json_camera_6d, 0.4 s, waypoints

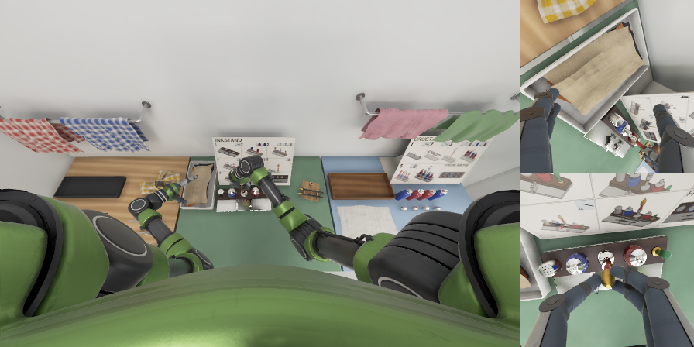R -95 68 902, 4 46 89, 100 -2 -4, 12, tips 0 -16 145, 12 13 146, -12 12 147. L -368 79 895, 32 -3 95, 53 -82 -21, 126, tips 0 75 145, 12 -74 147, -12 -74 147. Base. Head 0 63. Camera 960, 0 -46 -89
{"right": {"position": [-0.095, 0.068, 0.902], "rotation": [0.003, -0.890, 0.456, 0.999, -0.016, -0.039], "gripper": 0.012, "thumb": [0.000, -0.016, 0.145], "index": [0.012, 0.013, 0.146], "middle": [-0.012, 0.012, 0.147]}, "left": {"position": [-0.368, 0.079, 0.895], "rotation": [-0.787, -0.568, 0.242, 0.530, -0.823, -0.206], "gripper": 0.126, "thumb": [0.000, 0.075, 0.145], "index": [0.012, -0.074, 0.147], "middle": [-0.012, -0.074, 0.147]}, "base": [0.000, 0.000, 0.000], "head": [0.002, 1.093]}

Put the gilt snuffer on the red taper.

{"right": {"position": [-0.094, 0.069, 0.904], "rotation": [0.004, -0.889, 0.457, 0.999, -0.016, -0.039], "gripper": 0.010, "thumb": [0.000, -0.016, 0.145], "index": [0.012, 0.013, 0.147], "middle": [-0.012, 0.012, 0.146]}, "left": {"position": [-0.368, 0.079, 0.895], "rotation": [-0.787, -0.568, 0.241, 0.530, -0.822, -0.205], "gripper": 0.126, "thumb": [0.000, 0.075, 0.145], "index": [0.012, -0.073, 0.146], "middle": [-0.012, -0.074, 0.147]}, "base": [0.000, 0.000, 0.000], "head": [0.002, 1.093]}
